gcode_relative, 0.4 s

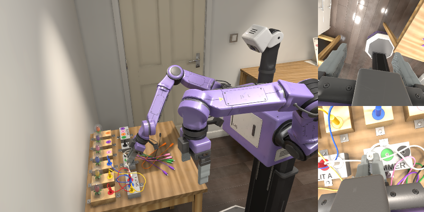R 635 -247 62, 55 -8 -83, -15 -99 0, 10. L 531 249 381, 0 0 -100, 0 -100 0, 94. Base. Camera 798 718 882, -30 -83 -47, -93 36 -6

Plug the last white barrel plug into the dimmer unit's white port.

T1 G91 G1 X-0.2 Y0.2 Z-9.3 A-0.4 B-0.3 C0.0 S0.2
